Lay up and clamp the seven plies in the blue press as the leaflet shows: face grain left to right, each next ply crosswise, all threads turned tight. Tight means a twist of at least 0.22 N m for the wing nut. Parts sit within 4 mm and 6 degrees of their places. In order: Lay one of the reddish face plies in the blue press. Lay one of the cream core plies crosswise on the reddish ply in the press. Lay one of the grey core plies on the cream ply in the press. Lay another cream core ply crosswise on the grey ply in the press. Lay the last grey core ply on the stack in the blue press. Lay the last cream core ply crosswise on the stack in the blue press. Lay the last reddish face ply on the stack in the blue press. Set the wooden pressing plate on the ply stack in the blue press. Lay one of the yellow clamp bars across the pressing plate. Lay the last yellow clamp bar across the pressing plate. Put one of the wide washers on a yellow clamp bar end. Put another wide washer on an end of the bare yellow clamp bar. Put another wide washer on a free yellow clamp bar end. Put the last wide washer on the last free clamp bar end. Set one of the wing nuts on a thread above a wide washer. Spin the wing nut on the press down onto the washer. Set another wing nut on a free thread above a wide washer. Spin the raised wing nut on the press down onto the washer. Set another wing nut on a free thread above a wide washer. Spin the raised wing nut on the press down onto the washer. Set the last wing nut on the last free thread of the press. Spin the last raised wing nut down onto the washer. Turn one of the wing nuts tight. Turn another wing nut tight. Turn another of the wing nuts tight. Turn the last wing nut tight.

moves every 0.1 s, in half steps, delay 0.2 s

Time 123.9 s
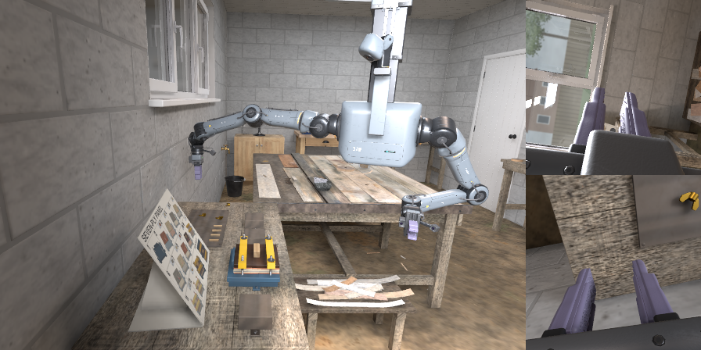C514 R413610665503600492505492400040e488523645 L637616509462501408500600501020e734597584

hold
hold
hold
hold
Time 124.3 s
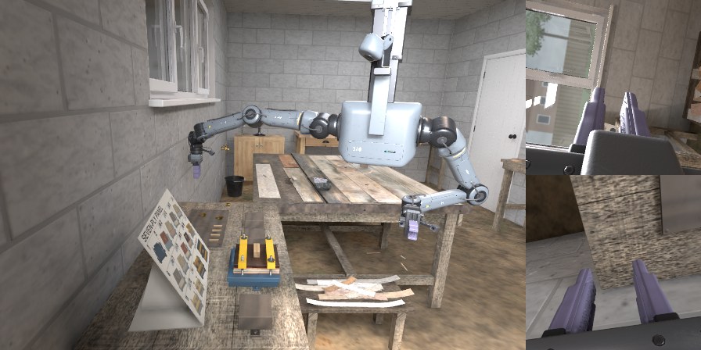C514 R410610670500600500503500400040e488524644 L637616509462501408500600501020e734597584

B501500502
B504501512
B508503528
B512506545
B516507556
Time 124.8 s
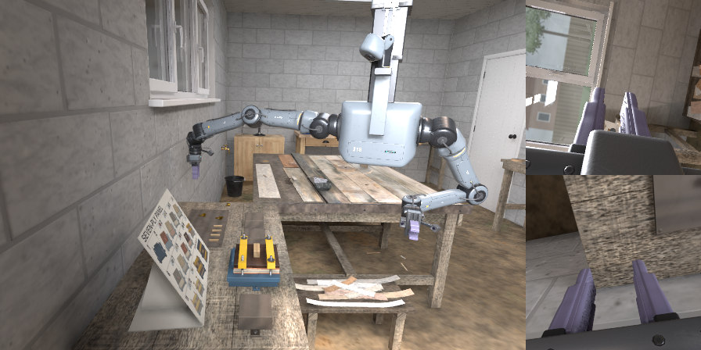C514 R409610664500600500505500400040e487524642 L639616509464501407500600501020e734597585

R503502498 B518507560
B517505556
B513504546
B508503530
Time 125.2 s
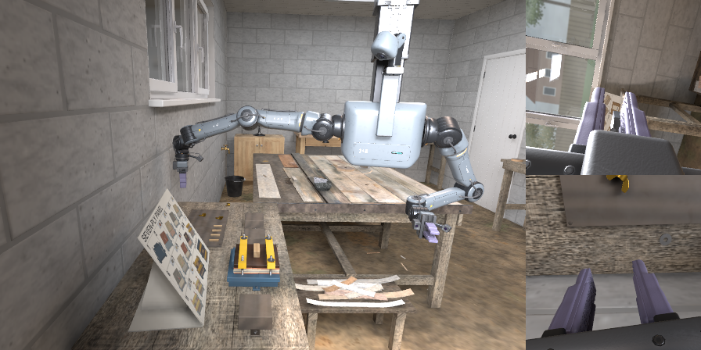C514 R402610618500600500522500402040e483524612 L655616503480501402500600501020e736597595

hold
hold
hold
R497498499500500500500
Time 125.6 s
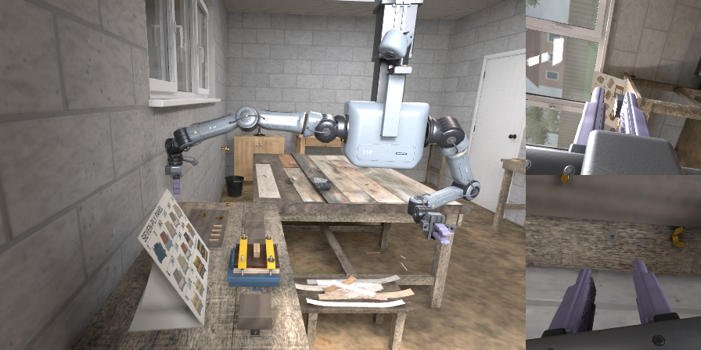C514 R402610597500600500529500404040e483524593 L662616502487501401500600501020e736597601

hold
hold
hold
hold
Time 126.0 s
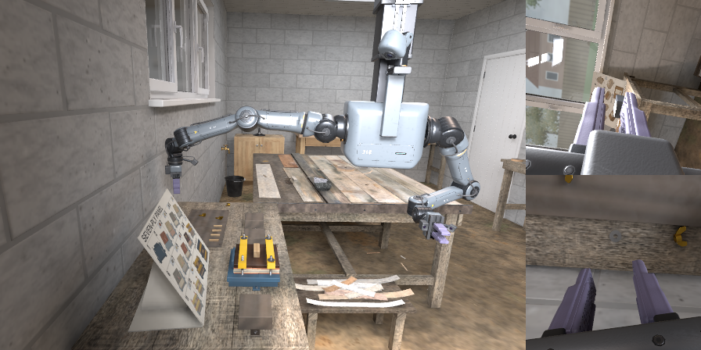C514 R402610598500600500529500404040e483524594 L662616502487501401499600501020e736597601

hold
R500502500
R500508500e500508500 L500508500e500508500
R500522500e500522500 L500522500e500522500
R500536500e500536500 L500536500e500536500
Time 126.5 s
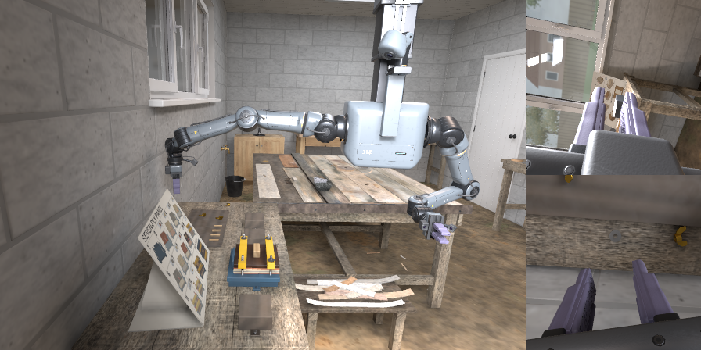C514 R401610598500600500529500404040e483524594 L662616503487501401499600501020e736597601

R500548500e500544500 L500548500e498542501
R500550500e500546500 L500550500e498542501
R500546500e500544500 L500546500e500542500
R500542500e500542500 L500540500e500542500
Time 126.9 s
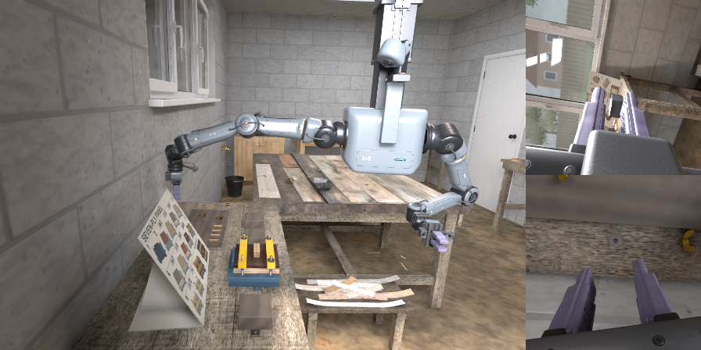C514 R401619598500600500529500404040e483531594 L662625503487501401499600501020e736604601

R500542500e500542500 L500542500e500542500
R500540500e500542500 L500540500e500540500
R500540500e500540500 L500540500e500540500
R500538500e500538500 L500538500e500540500
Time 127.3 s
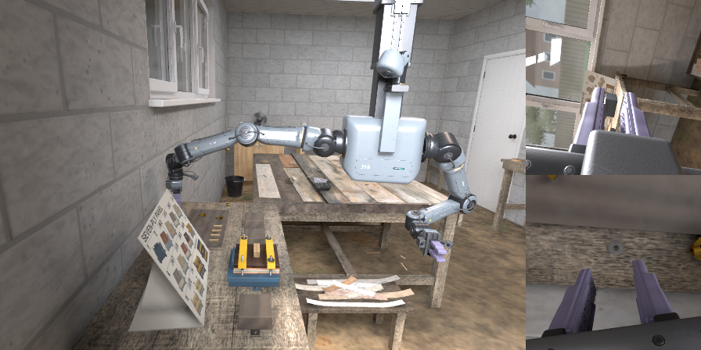C514 R401629598500600500529500404040e483541594 L662635503487501401499600501020e736613601

R500538500e500540500 L500538500e500540500
R500536500e500538500 L500536500e502540499
R500528500e500532500 L500528500e504538500
R500512500e500516500 L500512500e503522501
